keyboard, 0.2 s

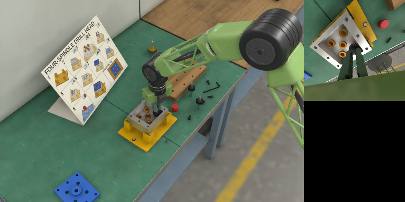R 23 1095 905, 0 100 0, 86 0 51, 11. Base. Camera 1202, 0 75 66, 100 0 0

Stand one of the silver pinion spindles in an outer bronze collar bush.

> f5 x11
